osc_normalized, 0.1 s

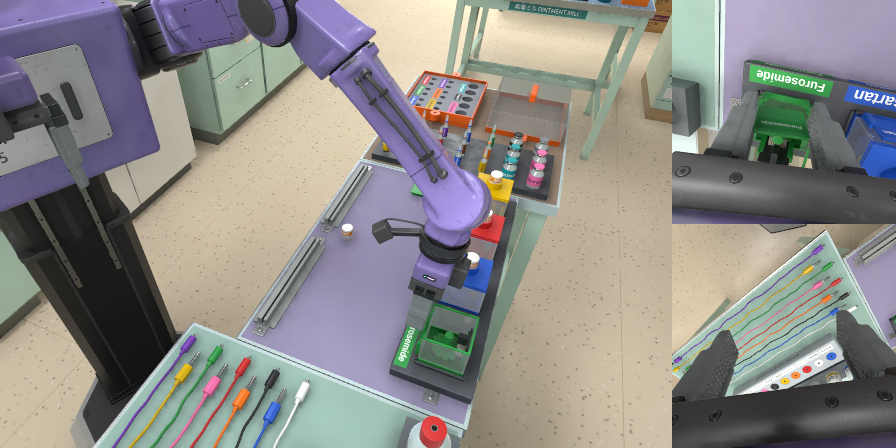R 355 -48 410, 0 0 -100, 0 100 0, 94. L 582 350 109, -2 -15 -99, -43 89 -12, 49. Base. Camera 840 -46 704, -56 48 -68, 65 76 0

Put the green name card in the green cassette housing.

[0.000, 0.000, 0.000, 0.000, 0.000, 0.000, -1.00, 0.000, 0.005, -0.012, 0.000, 0.000, 0.000, 0.17, 0.000, 0.000, 0.000]
